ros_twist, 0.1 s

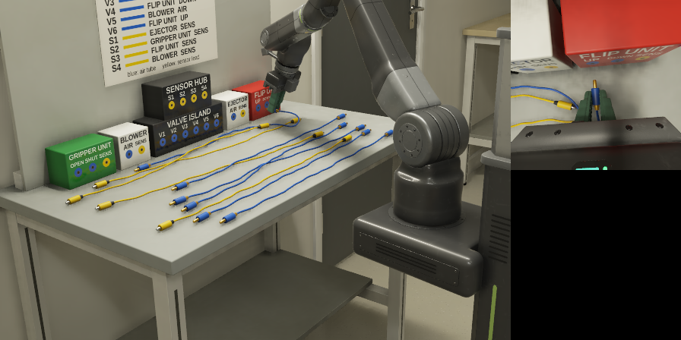R 721 -176 46, 37 5 -93, 13 -99 0, 12. Base. Camera -733 1213 589, 70 -63 -35, -68 -73 -4

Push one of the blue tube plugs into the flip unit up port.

twist: {linear: {x: 0.011, y: 0.004, z: 0.000}, angular: {x: 0.00, y: 0.00, z: 0.00}}
gripper: {position: 0.000}
cmd_vel: {linear: {x: 0.000, y: 0.000}, angular: {z: 0.00}}
